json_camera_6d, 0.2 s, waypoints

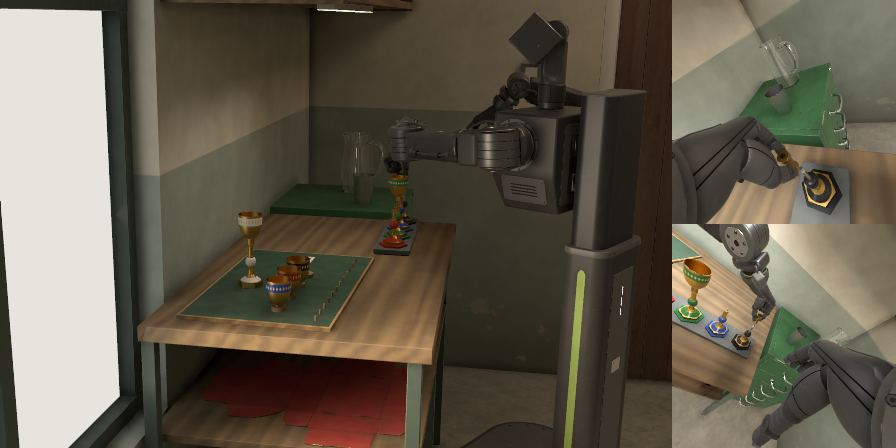R 446 -249 2642, -1 97 23, -90 -11 42, 81, tips 13 -10 103, 18 89 104, 3 90 105, -11 90 102, -24 88 86. L 204 -140 2658, 17 93 33, 52 20 -83, 2, tips 13 -29 105, 13 -51 105, 6 -38 53, -9 -36 47, -18 -35 43. Base. Camera 1394, 1 -97 -23
{"right": {"position": [0.446, -0.249, 2.642], "rotation": [-0.432, 0.201, -0.879, -0.902, -0.112, 0.418], "gripper": 0.081, "thumb": [0.013, -0.010, 0.103], "index": [0.018, 0.089, 0.104], "middle": [0.003, 0.090, 0.105], "ring": [-0.011, 0.090, 0.102], "little": [-0.024, 0.088, 0.086]}, "left": {"position": [0.204, -0.140, 2.658], "rotation": [0.835, -0.313, 0.452, 0.524, 0.204, -0.827], "gripper": 0.002, "thumb": [0.013, -0.029, 0.105], "index": [0.013, -0.051, 0.105], "middle": [0.006, -0.038, 0.053], "ring": [-0.009, -0.036, 0.047], "little": [-0.018, -0.035, 0.043]}, "base": [0.000, 0.000, 0.000]}

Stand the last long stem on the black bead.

{"right": {"position": [0.446, -0.249, 2.643], "rotation": [-0.432, 0.202, -0.879, -0.902, -0.111, 0.418], "gripper": 0.081, "thumb": [0.013, -0.010, 0.103], "index": [0.018, 0.089, 0.104], "middle": [0.003, 0.090, 0.105], "ring": [-0.011, 0.090, 0.102], "little": [-0.024, 0.088, 0.086]}, "left": {"position": [0.209, -0.136, 2.663], "rotation": [0.835, -0.313, 0.453, 0.524, 0.204, -0.827], "gripper": 0.000, "thumb": [0.015, -0.042, 0.101], "index": [0.015, -0.039, 0.101], "middle": [0.006, -0.038, 0.053], "ring": [-0.009, -0.036, 0.047], "little": [-0.018, -0.035, 0.043]}, "base": [0.000, 0.000, 0.000]}
